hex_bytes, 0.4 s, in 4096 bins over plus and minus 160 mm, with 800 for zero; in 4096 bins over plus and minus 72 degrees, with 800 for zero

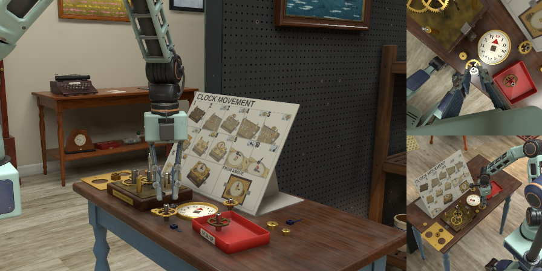R -83 319 968, 1 100 0, 99 -1 15, 23. Base. Camera 395, 0 19 98, 100 -1 0

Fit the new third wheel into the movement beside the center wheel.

80A7F585C800800800D56800800800
